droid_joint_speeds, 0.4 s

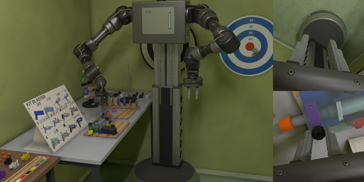R joints 34 44 -72 92 -64 -38 34, 372 -315 69, 0 0 -100, 100 -2 0, 25. L joints 67 34 -124 132 -66 -45 29, 250 250 181, 0 0 -100, 42 -91 0, 37. Torso joints 932. Base. Camera 2123 557 716, -91 -33 -25, -33 94 -3

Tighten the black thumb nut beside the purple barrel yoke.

[-0.20, -0.05, 0.36, -0.03, -0.14, -0.13, 1.94, 0.85, 0.00, 0.00, 0.00, 0.00, 0.00, 0.00, 0.00, 0.66, 0.000, 0.000, 0.000, 0.000]
